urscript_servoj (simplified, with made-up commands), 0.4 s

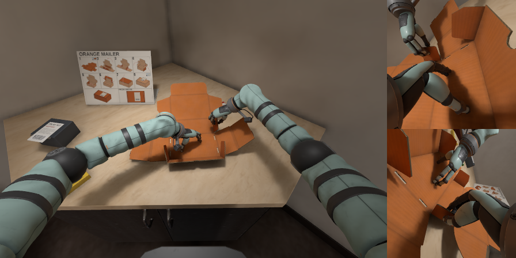R joints 65 26 -34 48 106 -81 -57, 635 -110 68, 30 2 -95, -2 100 2, 10, tips 13 29 104, 17 51 105, 4 51 105. L joints 62 31 -62 79 80 -57 17, 540 11 13, 2 -2 -100, -58 82 -3, 81, tips 13 9 103, 18 -90 104, 4 -90 105. Torso joints 318. Base. Head 0 41. Camera 104 1 542, 72 0 -70, 0 -100 0
right: servoj([1.1289, 0.4541, -0.5907, 0.8427, 1.8432, -1.4144, -0.9919])
right: rq_move(225)
right: set_thumb([0.013, 0.029, 0.104])
right: set_index([0.017, 0.051, 0.105])
right: set_middle([0.004, 0.051, 0.105])
left: servoj([1.0805, 0.5460, -1.0780, 1.3868, 1.3893, -0.9900, 0.2941])
left: rq_move(0)
left: set_thumb([0.013, 0.009, 0.103])
left: set_index([0.018, -0.090, 0.104])
left: set_middle([0.004, -0.090, 0.105])
set_torso([0.318])
set_base([0.000, 0.000, 0.0000])
set_head([-0.0004, 0.7171])

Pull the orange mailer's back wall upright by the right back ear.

right: servoj([1.1331, 0.4490, -0.5928, 0.8383, 1.8392, -1.4113, -0.9898])
right: rq_move(255)
right: set_thumb([0.013, 0.034, 0.104])
right: set_index([0.017, 0.045, 0.105])
right: set_middle([0.004, 0.044, 0.105])
left: servoj([1.0860, 0.5317, -1.0874, 1.3575, 1.4103, -1.0064, 0.2837])
left: rq_move(84)
left: set_thumb([0.013, -0.010, 0.107])
left: set_index([0.017, -0.076, 0.107])
left: set_middle([0.004, -0.082, 0.106])
